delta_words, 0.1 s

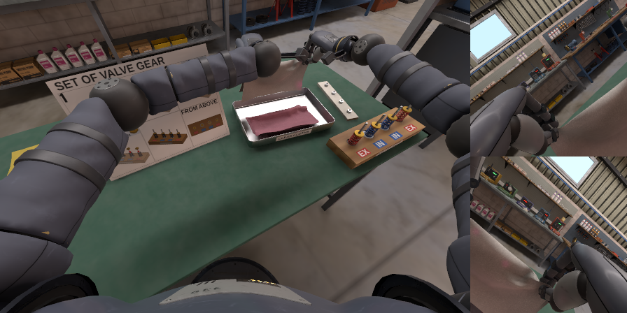R 244 354 675, -24 84 48, -38 -54 75, 0, tips 15 34 124, 20 49 125, 4 49 125, -12 47 122, -28 49 110. L 53 333 613, -8 84 53, 12 54 -84, 0, tips 16 -34 124, 22 -48 125, 5 -46 125, -12 -47 121, -28 -49 109. Base. Head 0 55. Camera 540, 0 82 57, 100 0 0

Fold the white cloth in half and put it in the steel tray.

R left 2 down 18 away 7 tipaway 0t502515495i500490496m500496498r500500500l500500500 L left 2 down 15 away 7 tipaway 1t501485495i498510496m500503497r500500500l500500500 B500500500 E501500
